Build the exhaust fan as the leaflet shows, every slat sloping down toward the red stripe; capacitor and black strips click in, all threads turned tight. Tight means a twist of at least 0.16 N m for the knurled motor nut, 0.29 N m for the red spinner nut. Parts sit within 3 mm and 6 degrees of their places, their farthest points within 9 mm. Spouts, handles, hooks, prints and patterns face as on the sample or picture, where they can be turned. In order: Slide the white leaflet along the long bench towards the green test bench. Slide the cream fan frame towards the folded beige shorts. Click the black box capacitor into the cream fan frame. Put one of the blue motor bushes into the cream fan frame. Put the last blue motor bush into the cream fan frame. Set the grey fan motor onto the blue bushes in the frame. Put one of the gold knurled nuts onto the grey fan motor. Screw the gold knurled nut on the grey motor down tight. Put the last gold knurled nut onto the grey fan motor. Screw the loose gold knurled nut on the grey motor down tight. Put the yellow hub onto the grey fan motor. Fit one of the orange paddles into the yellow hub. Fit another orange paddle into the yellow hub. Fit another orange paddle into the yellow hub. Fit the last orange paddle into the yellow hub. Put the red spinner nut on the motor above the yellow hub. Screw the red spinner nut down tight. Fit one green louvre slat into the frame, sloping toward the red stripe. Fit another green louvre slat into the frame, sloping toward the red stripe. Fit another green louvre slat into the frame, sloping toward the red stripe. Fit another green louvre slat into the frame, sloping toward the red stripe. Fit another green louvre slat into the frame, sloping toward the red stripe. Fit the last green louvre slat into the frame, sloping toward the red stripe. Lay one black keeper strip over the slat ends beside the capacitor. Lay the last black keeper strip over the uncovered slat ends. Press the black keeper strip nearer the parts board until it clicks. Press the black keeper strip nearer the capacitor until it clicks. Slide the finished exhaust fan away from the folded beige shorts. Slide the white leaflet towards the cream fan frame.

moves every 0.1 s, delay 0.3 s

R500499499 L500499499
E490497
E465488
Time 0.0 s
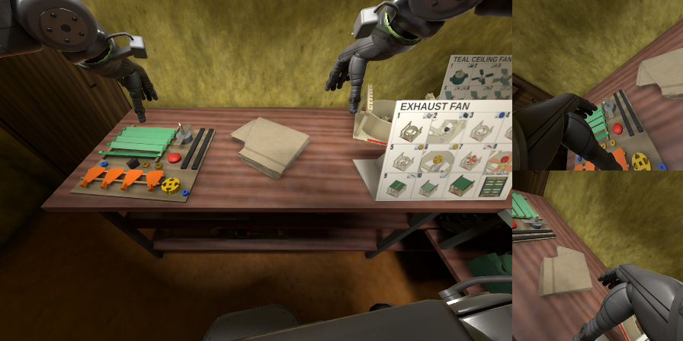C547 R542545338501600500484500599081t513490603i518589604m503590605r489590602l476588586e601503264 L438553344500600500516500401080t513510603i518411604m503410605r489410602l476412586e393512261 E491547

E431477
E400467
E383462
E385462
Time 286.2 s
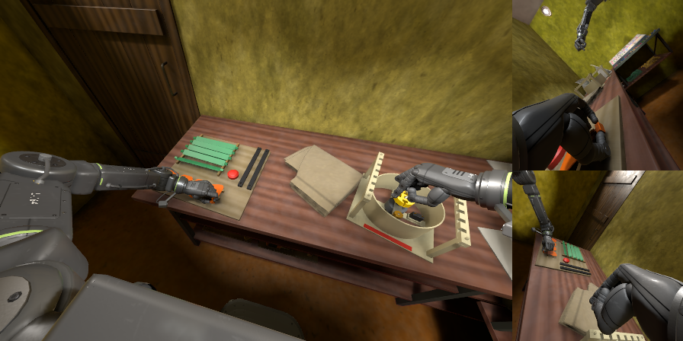C549 R576585303475596516449473582000t518537568i514540605m505537563r491534555l481532550e615514216 L458651339548587496413549507008t514475590i515446591m506463563r492466556l482467550e395569300 E514549

Lt500499499i500502499m500500499r500500499l501500499
Lt501496497i501505497m500500497r500500497l501500498
Lt501494497i502507496
L500496499i501506497m500500497l500500498
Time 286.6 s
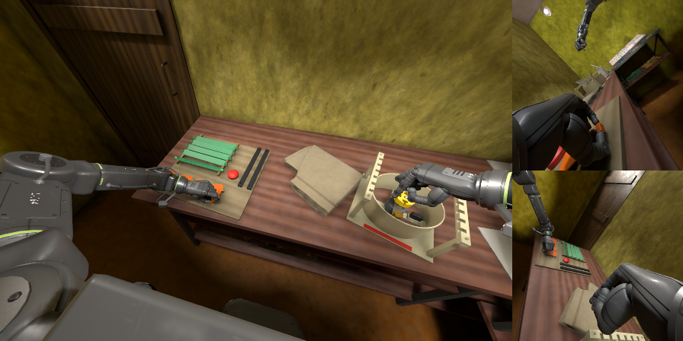C549 R576585303475596516449473582000t518537568i514540605m505537563r491534555l481532550e615514216 L458651339548587496413549507005t514474591i515448592m506463563r492466556l482467550e395569300 E514549

L500490499t501493497i501507497m500500497r500500498l500500498
L501482499500500501500r500500498
L504477498501500502500m500500497r500500498l501499498
L508471498501500504500t500493497r500500498e490485493
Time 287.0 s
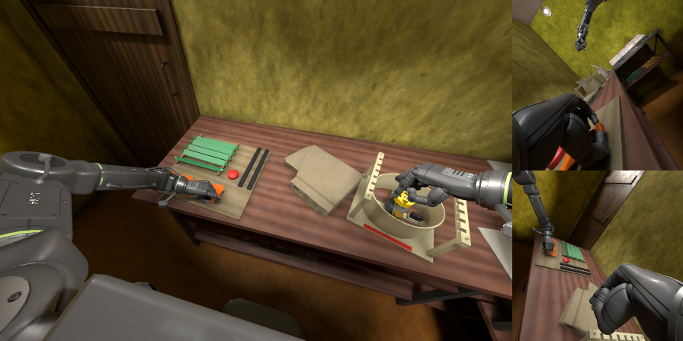C549 R576585303475596516449473582000t518537568i514540605m505537563r491534555l481532550e615514216 L458650339548587496413549507004t515473590i515450591m506463559r492466553l482467548e395569300 E514549

L513465498501500506500e490481493
L518457499500500508500m500500498r500500498l500500498e490479492
L523449499500500510500e490476491
L524447499501500510500e493478494
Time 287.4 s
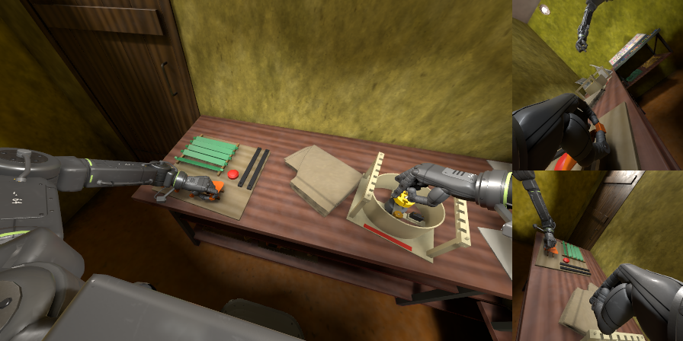C549 R576585303475596516449473582000t518537568i514540605m505537563r491534555l481532550e615514216 L459643339546589496411546507004t515473590i515450591m506463556r492466551l483466546e393565298 E514549

L522451499501500509500m500499498r500499498l500499499e496480498
L518460499501500508500
L513470499
L509481499500500504500
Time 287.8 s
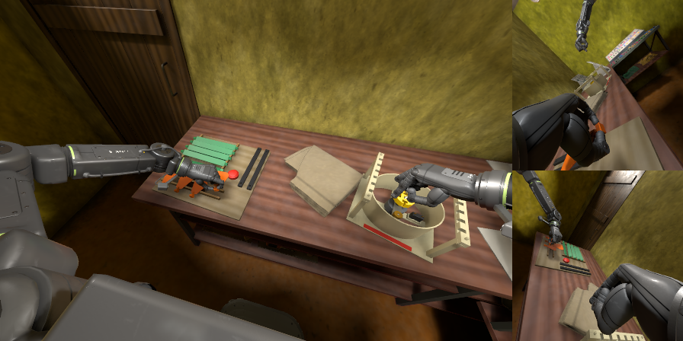C549 R576586303475596516449473582000t518537568i514540605m505537563r491534555l481532550e616514216 L466628339536593497407536507004t515473590i515450591m506463554r492466549l482466544e389558296 E514549

L504490499
hold
hold
hold
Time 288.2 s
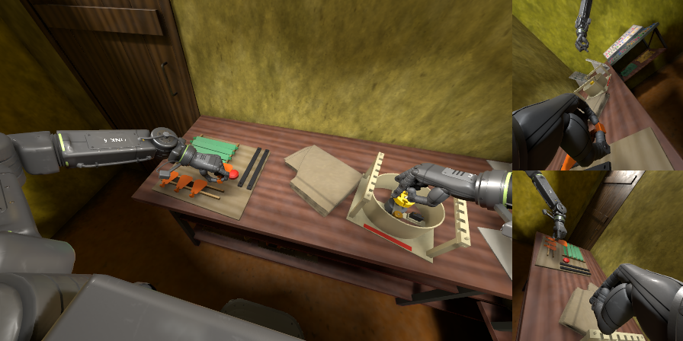C549 R576585303475596516449473582000t518537568i514540605m505537563r491534555l481532550e615514216 L470618339530595498405530508005t515473590i515450591m506462552r492465547l482465543e389553295 E514549

hold
B503498493
B507494480
B512489465
B517485452
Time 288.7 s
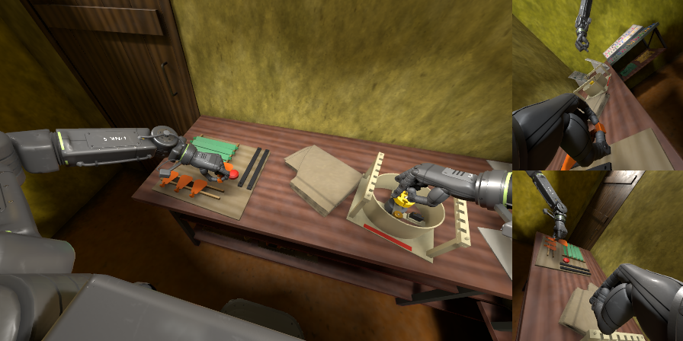C549 R576585303475596516449473582000t518537568i514540605m505537563r491534555l481532550e615514216 L470618339529596497405529508005t515473590i515450591m506462552r492465547l482465543e389552295 E514549

L504499499 B521481441
B524478433
B526476427
B526476425
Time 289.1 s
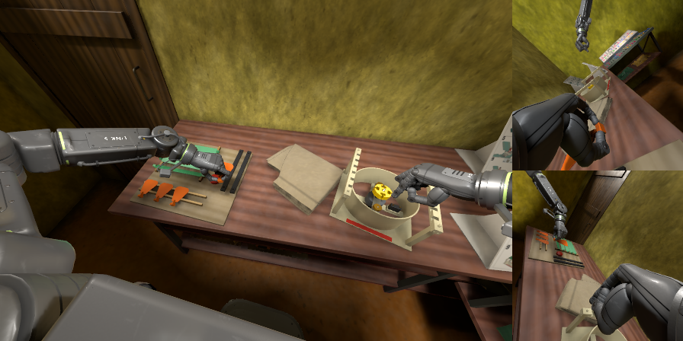C549 R576585303475596516449473582000t518537568i514540605m505537563r491534555l481532550e615514218 L471618339529596497405530508005t515473590i515450591m506462552r492465547l482465543e387552293 E514549

B526476425
B525477428
B523479434
B520482444
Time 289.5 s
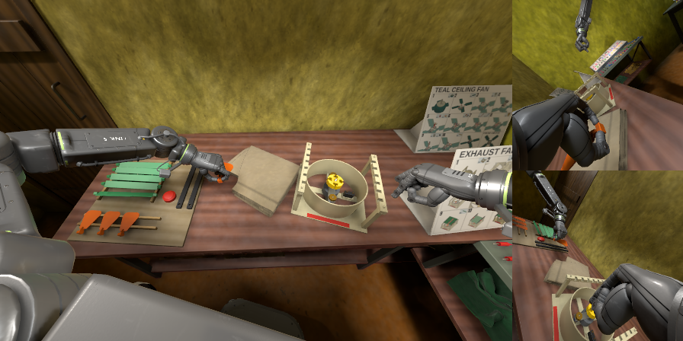C549 R576585303475596516449473582000t518537568i514540605m505537563r491534555l481532550e616514215 L471618338529596497405529508005t515473590i515450591m506462552r492465547l482465543e389552295 E514549

B516486455
B511490468
B506494482
hold
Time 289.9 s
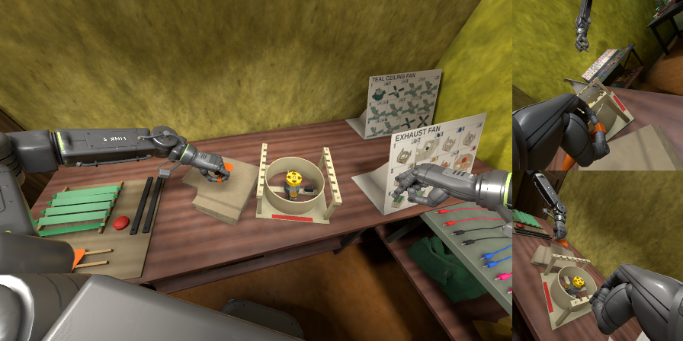C549 R576585303475595516449473582000t518537568i514540605m505537563r491534555l481532550e614514216 L470618338529596497405529508005t515473590i515450591m506462552r492465547l482465543e386552292 E514549

hold
hold
hold
hold
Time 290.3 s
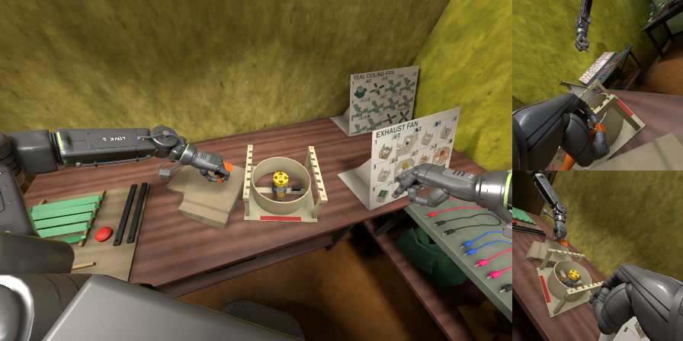C549 R576585303475595516449473582000t518537568i514540605m505537563r491534555l481532550e615514215 L470617338529596497405529508005t515473590i515450591m506462552r492465547l482465543e389552295 E514549

hold
hold
hold
hold
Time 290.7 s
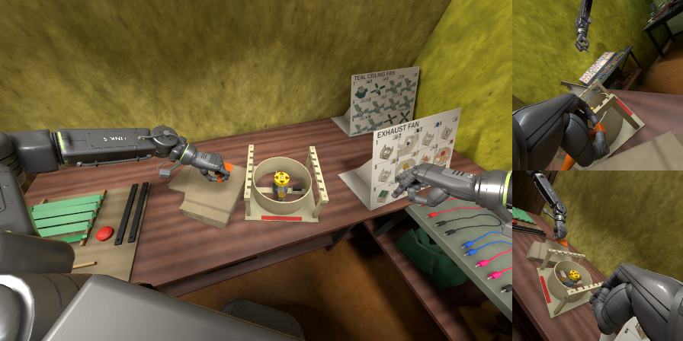C549 R576585303475596516449473582000t518537568i514540605m505537563r491534555l481532550e615514216 L470618339529596497405529507005t515473590i515450591m506462552r492465547l482465543e389552295 E514549

L507499502
L516498505501500500500
L531496511503499501500
L544494515504499501500
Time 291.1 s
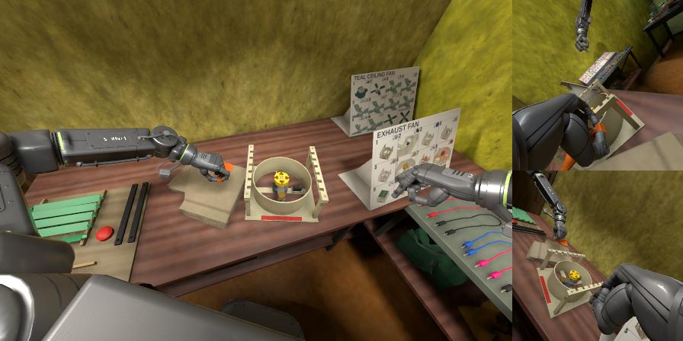C549 R576585303475596516449473582000t518537568i514540605m505537563r491534555l481532550e616514216 L471618339529596497405529508005t515473590i515450591m506462552r492465547l482465543e389552296 E514549

L556492520505499502500
L563491523505499502500
L568491524506499501500
L569491525506499501500
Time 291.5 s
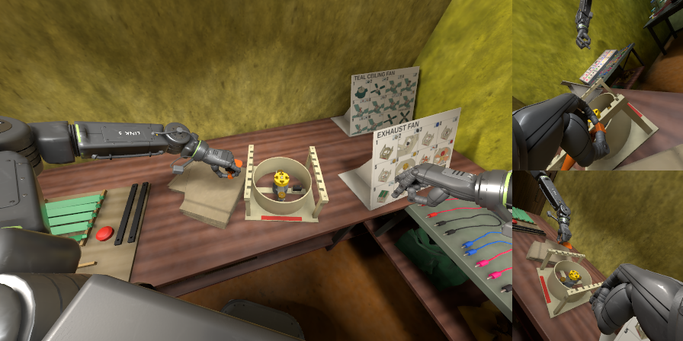C549 R576585303475596516449473582000t518537568i514540605m505537563r491534555l481532550e616514216 L481617343528596500404528508005t515473590i515450591m506462552r492465547l482465543e394551301 E514549

L570494525506498501500
L568499524507498501500
L561511521507498502500
L549524516507498502500
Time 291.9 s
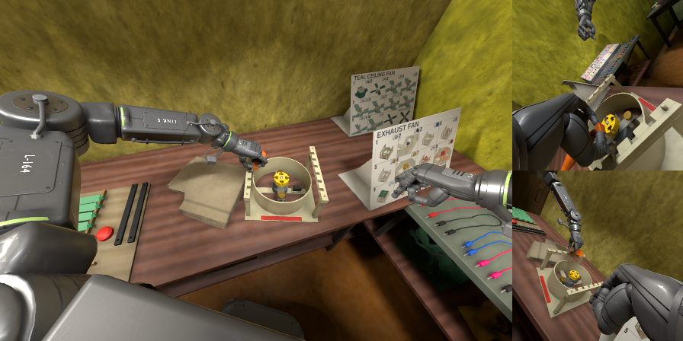C549 R576585303475596516449473582000t518537568i514540605m505537563r491534555l481532550e615514216 L502614351526596506404526508005t515473590i515450591m506462552r492465547l482465543e410548313 E514549

L531535510506498501500r499499499
L515539504505499500500
L504534501
L499526500
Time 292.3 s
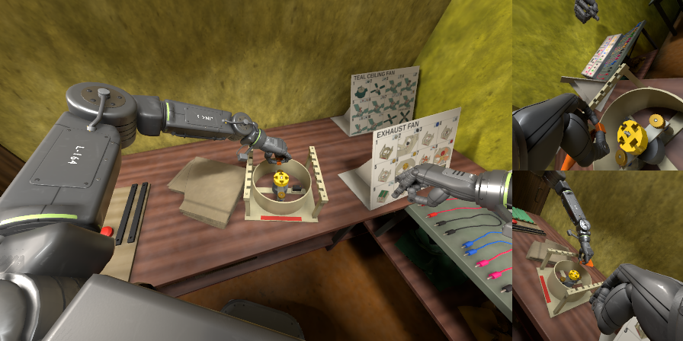C549 R576585303475596516449473582000t518537568i514540605m505537563r491534555l481532550e615514215 L521618358524596512403523508005t515473590i515450591m506462552r492465547l482465543e429548321 E514549

L499515499
hold
hold
hold
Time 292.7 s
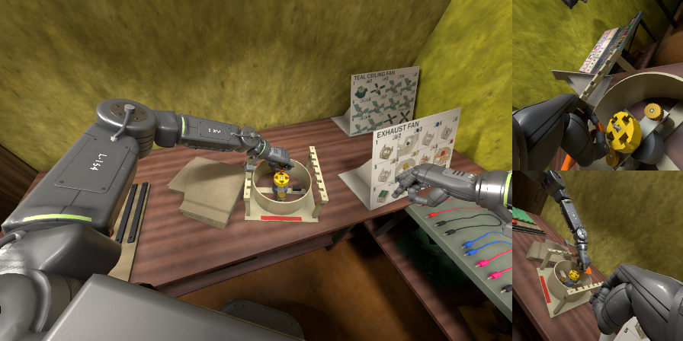C549 R576585303475596516449473582000t518537568i514540605m505537563r491534555l481532550e615514215 L523629359524596515403523509005t515473590i515450591m506462552r491464547l482465543e435556322 E514549

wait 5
L498499500
hold
hold
hold
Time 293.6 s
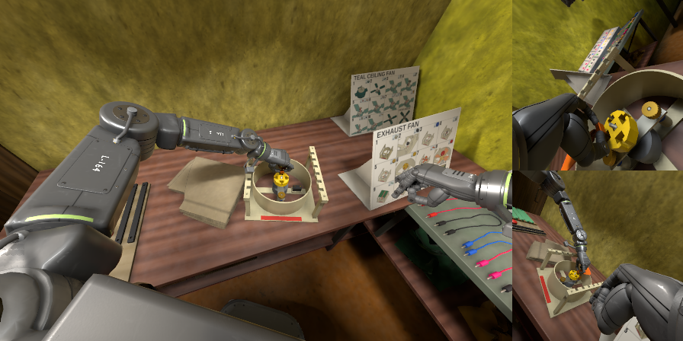C549 R576585303475596516449473582000t518537568i514540605m505537563r491534555l481532550e615514215 L523630359524596516403523509005t515473590i515450591m506462552r491464547l482465543e435558322 E514549

L498502499501498500500
L498504500502496501500
L498505500502496501500
L499505499
L499503499501499500500
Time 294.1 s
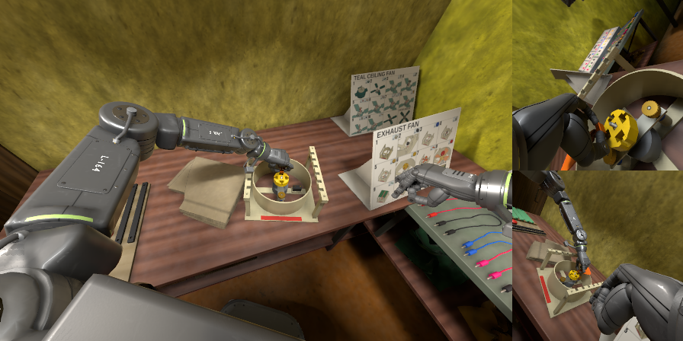C549 R576585303475596516449473582000t518537568i514540605m505537563r491534555l481532550e615514215 L523630359524596516403523509005t515473590i515450591m506462552r491464547l482465543e435558322 E514549

L499502499
L499501498
hold
L498500498499500501500
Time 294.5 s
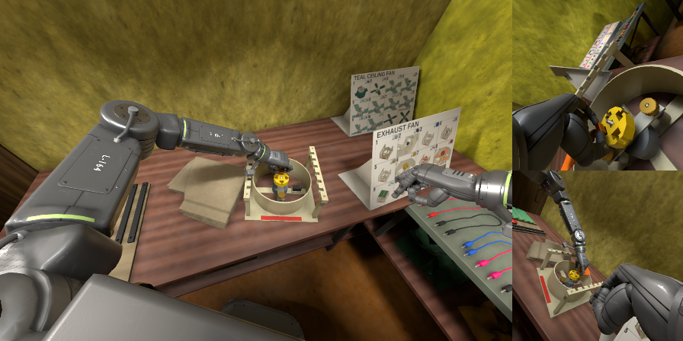C549 R576585303475596516449473582000t518537568i514540605m505537563r491534555l481532550e615514215 L523632359522596518402522505005t515473590i515450591m506462552r491464547l482465543e435557322 E514549

L498500499498499502500
L498501500496499504500
L500502501493499506500
L500502501491499509500
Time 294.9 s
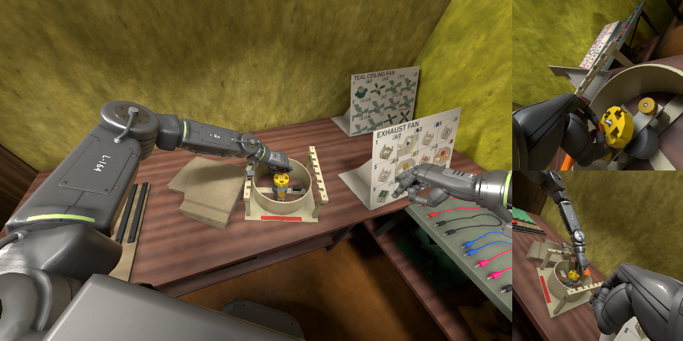C549 R576585303475596516449473582000t518537568i514540605m505537563r491534555l481532550e615514215 L523633359522596519402521505005t515473590i515450591m506462552r491464547l482465543e435558322 E514549

L501503501490499510500
L501502501491499509500
L500502500493500507500
hold
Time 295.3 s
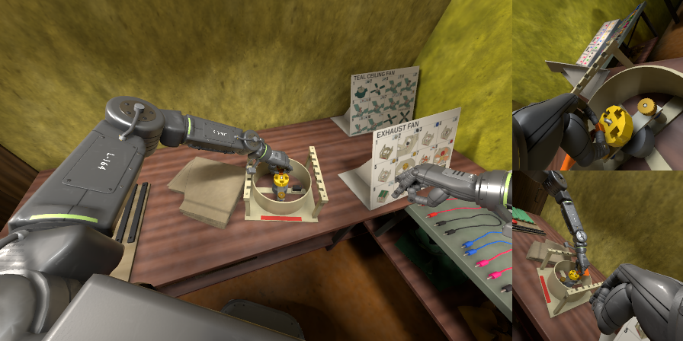C549 R576585303475596516449473582000t518537568i514540605m505537563r491534555l481532550e615514216 L523633359516598512401516503005t515473590i515450591m506462552r491464547l482465543e439555323 E514549

L499501499
hold
hold
hold
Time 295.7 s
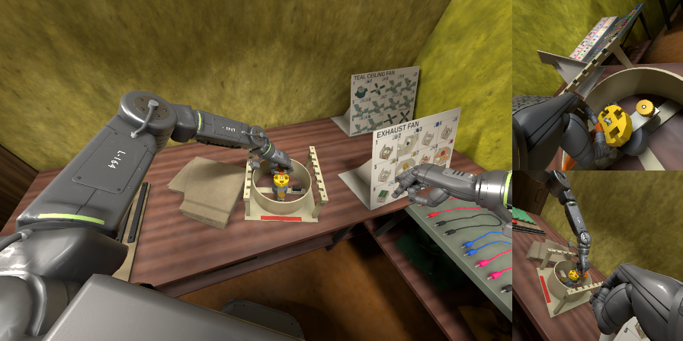C549 R576585303475596516449473582000t518537568i514540605m505537563r491534555l481532550e615514215 L523634359508600504400508502005t514473590i515450591m506462552r491464547l482465543e445554323 E514549

hold
L499501499t501495498i501506497
Lt500498499i500502499
Lt500501500i500499500
Lt500502500
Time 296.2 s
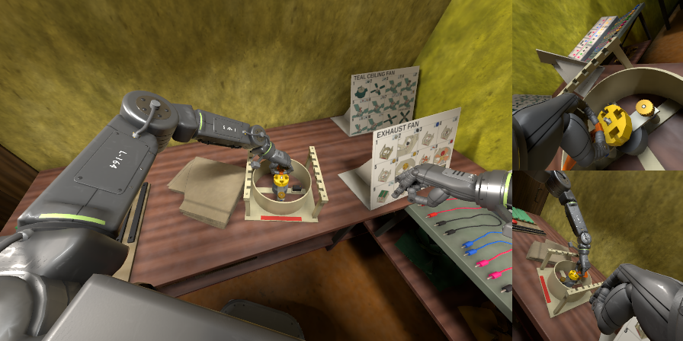C549 R576585303475596516449473582000t518537568i514540605m505537563r491534555l481532550e615514215 L523635359507600503400507502005t514473590i515450591m506462552r491464547l482465543e445554323 E514549

L499500499t500502500i500498500
L499498499499500502500t500503500i500497500
L500495499498500504500t500504500i499496500
L500493500498500505500t500504501
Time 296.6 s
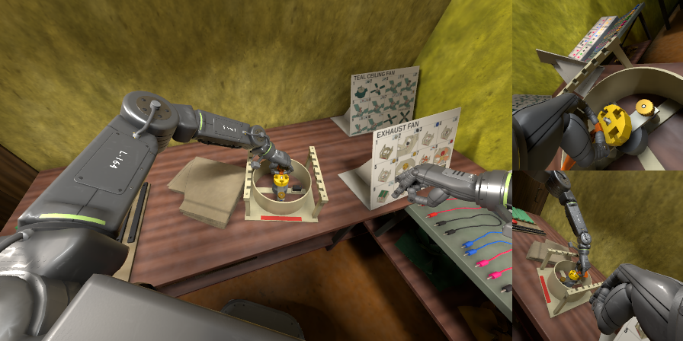C549 R576585303475596516449473582000t518537568i514540605m505537563r491534555l481532550e615514215 L523635359507600503400507502006t514474590i515449591m506462552r491464547l482465543e445554323 E514549

L500491500498500505500t500498501i500502501m500502510r501502509l500502507
L499494500498500504500i500504501
L499496499t500496500i500504500
L498498499t501496500i501505500
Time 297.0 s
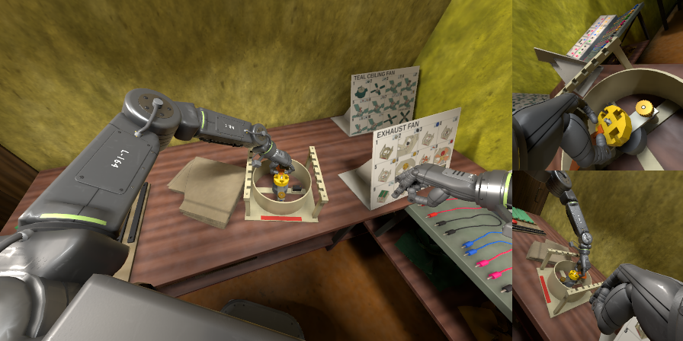C549 R576585303475596516449473582000t518537568i514540605m505537563r491534555l481532550e615514215 L523634359504600502400504502012t514478590i515445591m506462552r491464547l482465543e447552323 E514549

L496499499i501505500
L496501499i500505500
L497502499t500498500i501505500
L498504499t500497500i501505499
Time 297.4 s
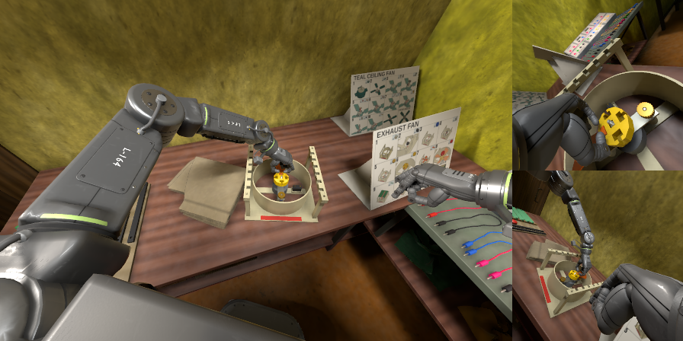C549 R576585303475596516449473582000t518537568i514540605m505537563r491534555l481532550e615514215 L523632359500600500400500502005t514474590i515450592m506464562r492466556l482467550e449550323 E514549

L499505499t499496500
L499505499t500496500i500502500
L499504499t500496500
L499503499t500496500
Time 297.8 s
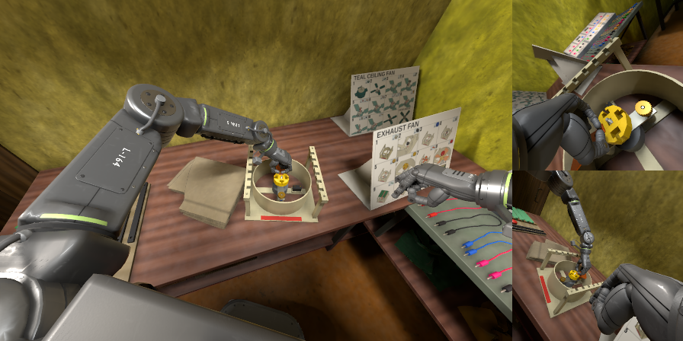C549 R576585303475596516449473582000t518537568i514540605m505537563r491534555l481532550e615514215 L522633359500600500400500502000t515472590i516455592m506464562r492466556l482467550e449551323 E514549

Lt500495500
Lt500498498i500503498r500500499
Lt501495497i501506497m500500498r500500498l501500498
Lt502493495i502508495m500500497r500500497
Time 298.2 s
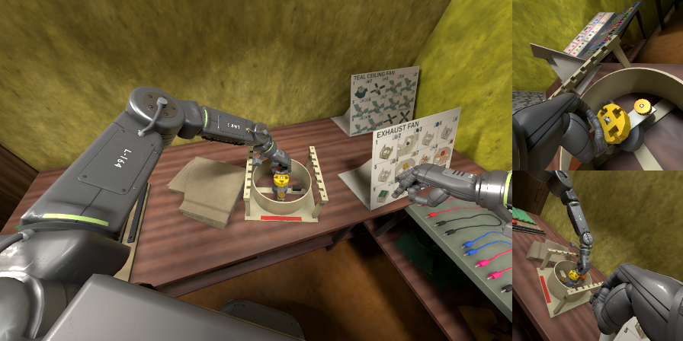C549 R576585303475596516449473582000t518537568i514540605m505537563r491534555l481532550e615514215 L522635359500600500400500502000t514467591i516458592m506464562r492466556l482467550e449552323 E514549

hold
L498497499t501493496m500500497r500500498l500500498
L498491499r500500498
L496483498m500500497r500500498l500500498
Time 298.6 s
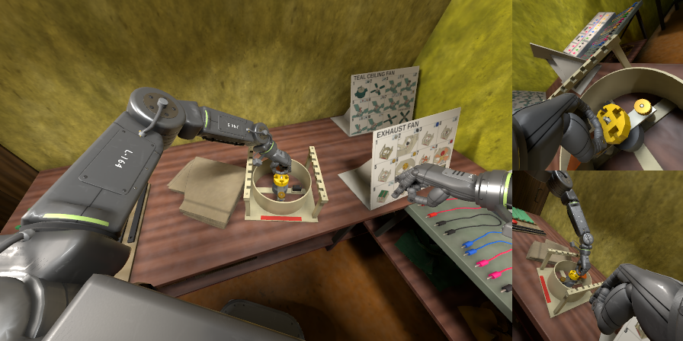C549 R576585303475595516449473582000t518537568i514540605m505537563r491534555l481532550e615514216 L522635359500600500400500502000t514466590i516458591m506464561r492466554l482467549e449552323 E514549

L494477496m500500497r500500498l501499498
L488471493r500500498
L482466490m500500497r499500498l500500498
L478463487r499500498l500500498
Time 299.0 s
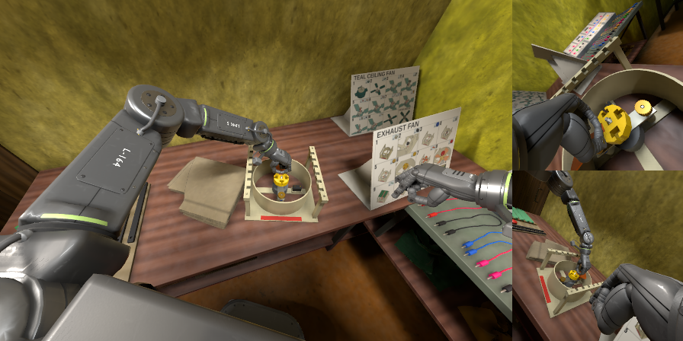C549 R576585303475596516449473582000t518537568i514540605m505537563r491534555l481532550e615514215 L522633359500600500400500502000t514466590i516458591m506464557r492466551l482467547e448550323 E514549

L477462486m500499498r500499498e470473492
L479467487r500499499l500499499
L483474490t501498499i501502499m500499499r500499499l500499499
L488483493t500499499i500501499m500500501r500498500l500499500
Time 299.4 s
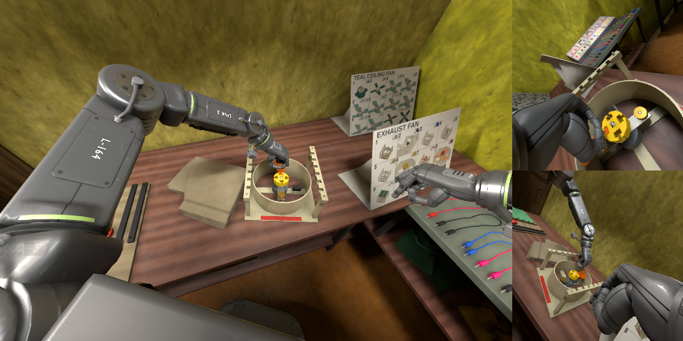C549 R576585303475595516449473582000t518537568i514540605m505537563r491534555l481532550e615514215 L518624357500600500400500502000t514466590i516458591m506464554r492467549l482466544e442541322 E514549

Lm500500502r500499501l500500501
L497496498i500501499m500500503r500500502l500501502
Ll500501502
Lm499500502r500500502
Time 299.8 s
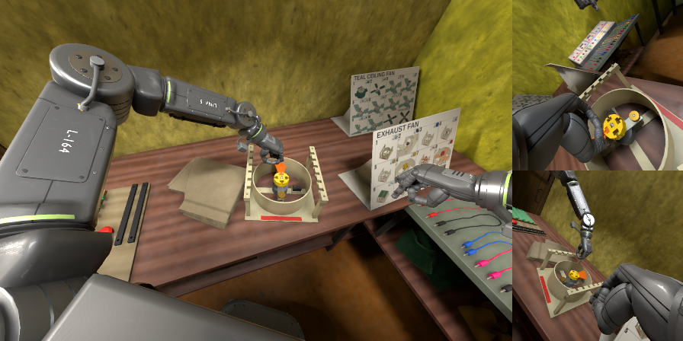C549 R576586303475596516449473582000t518537568i514540605m505537563r491534555l481532550e615514216 L512614354500600500400500502000t514467590i517458591m506463553r492465548l482465543e435535319 E514549

L499499499
B500501501
B498505507
B496514519
Lm500500501l501500501 B492525534
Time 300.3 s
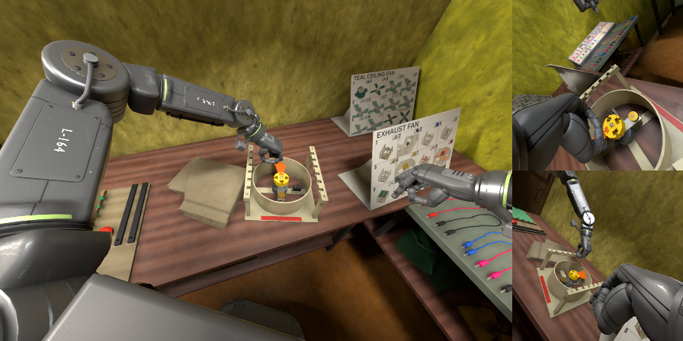C549 R576586303475596516449473582000t518537568i514540605m505537563r491534555l481532550e615514216 L511613353500600500400500502000t514467590i516458591m505463556r492465550l482466545e434534319 E514549

B489535548
B485543559
B483549567
B481553573
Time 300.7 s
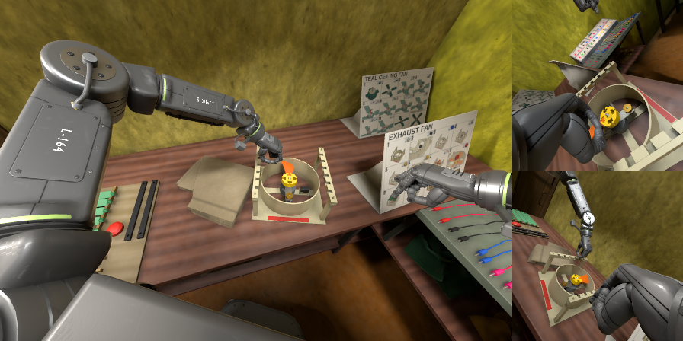C549 R575586303474595516450473582000t518537568i514540605m505537563r491534555l481532550e612514216 L510613353499600500400499502000t514467590i516458591m505463557r492465551l482466546e431534319 E514549

B481554576
B481554575
B482552572
B483548566
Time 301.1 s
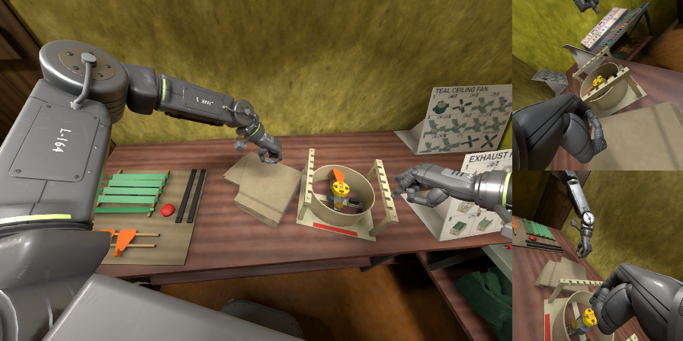C549 R575585303475596516449473582000t518537568i514540605m505537563r491534555l481532550e612514218 L511613353500600500400500502000t514467590i516458591m505463557r492465551l482466546e427534316 E514549

Li501502499 B486541558
Lt501498499 B489533546
Li500502499 B492524533
Lt501497499i500503499 B496514519
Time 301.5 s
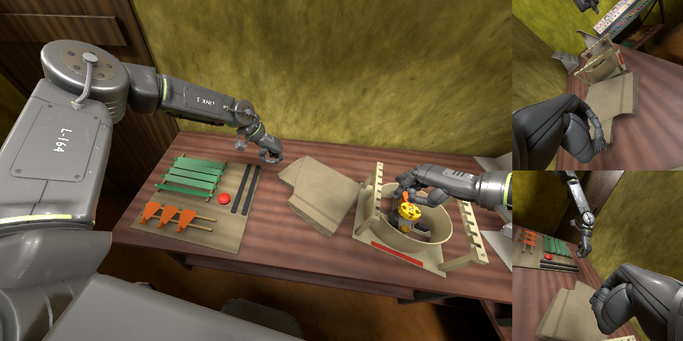C549 R576585303475596516449473582000t518537568i514540605m505537563r491534555l481532550e616514215 L511613353500600500400500502000t514467590i516458591m505463557r492465551l482466546e434534318 E514549

hold
Lt500498499i500502499
hold
hold
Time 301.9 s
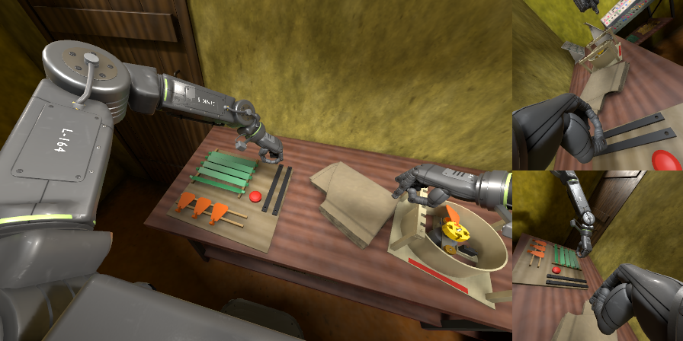C549 R577585303475596516449473582000t518537568i514540605m505537563r491534555l481532550e617514216 L512613353501600500400501502000t515467590i517458591m505463557r492465551l482466546e436534319 E514549

hold
hold
hold
hold
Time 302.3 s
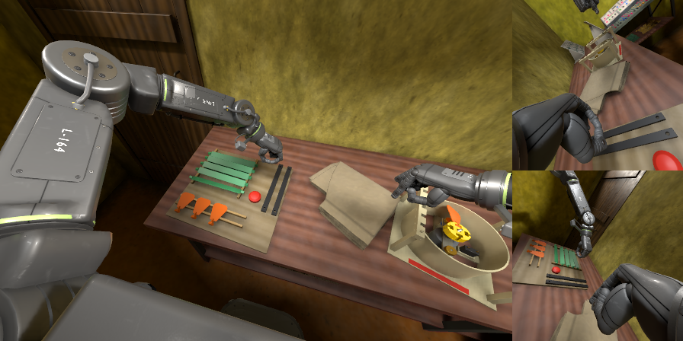C549 R576586303475595516449473582000t518537568i514540605m505537563r491534555l481532550e614514215 L511613353500600500400500502000t514467590i516458591m505463557r492465551l482466546e433534319 E514549

hold
hold
hold
L492502495500501498500i500501499
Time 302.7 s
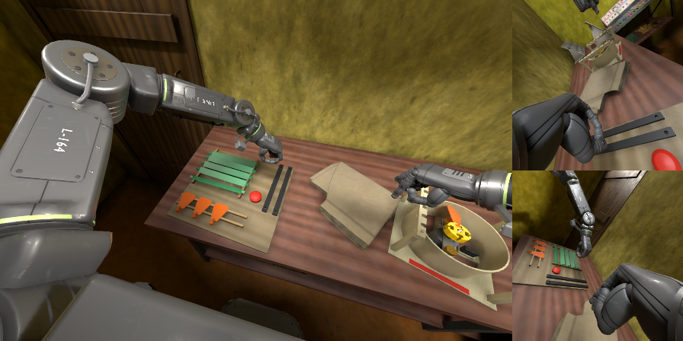C549 R576586303475596516449473582000t518537568i514540605m505537563r491534555l481532550e615514216 L511613353500600500400500502000t514467590i516458591m505463557r492465551l482466546e434534319 E514549

L485506490500502496500t500502500i500497500m500501501r500501501
L471513482500505493500t500508501i499490501m500501503r500500502l500500501
L459518476499507490500t500512501i498485501m500500504
L448524470499509487500t500511501i498487500m500500504r499500502l500500501
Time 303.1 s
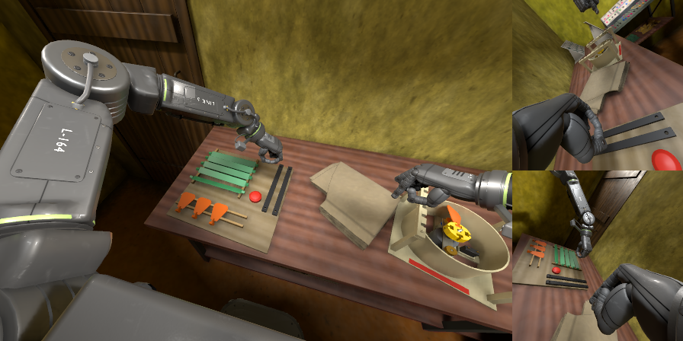C549 R576586303475596516449473582000t518537568i514540605m505537563r491534555l481532550e615514216 L511613353500600500400500502000t514467590i516458591m505463557r492465551l482466546e433534319 E514549

L442527466499510486500t500506500m500500502l500500501
L439529463498510485500m500500501r500500502l500500501
L438529462497511485500l500500501
L438529462497511485500i500501500r500500501l500500501
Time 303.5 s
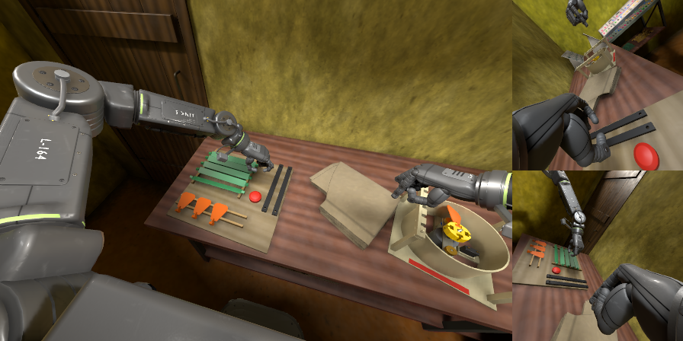C549 R576586303475595516449473582000t518537568i514540605m505537563r491534555l481532550e615514215 L500618346510599499401510509011t514478591i515444592m505464561r492465553l482466547e418541316 E514549

L438530463496511485500i500501500r500501501l500500501
L439529464496510485500
L442528465496510485500
L450526469496509487500
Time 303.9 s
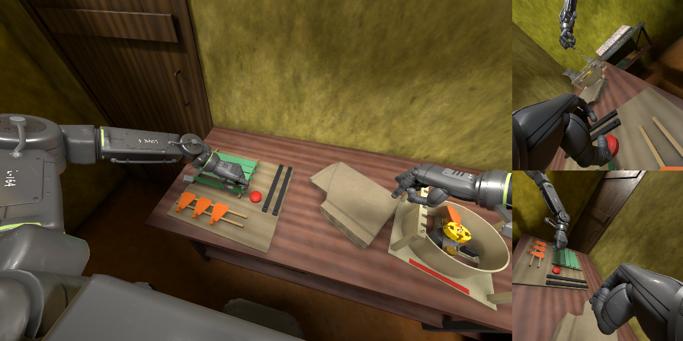C549 R576585303475595516449473582000t518537568i514540605m505537563r491534555l481532550e616514216 L484626336524597495405525518015t514480591i514441591m505464562r492465555l482466548e398556304 E514549

L461524474496508490500l500501501
L477521481497505494500
L490518488498503497500
L498512493
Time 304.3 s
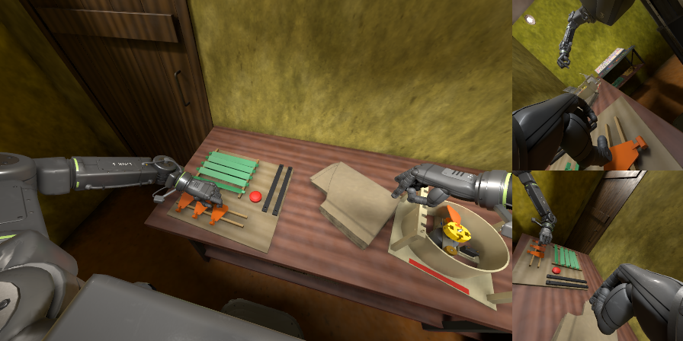C549 R576585303475596516449473582000t518537568i514540605m505537563r491534555l481532550e616514216 L463637323541590487414543528014t514480591i514442591m505464562r492466555l482466549e388564293 E514549

hold
hold
hold
hold
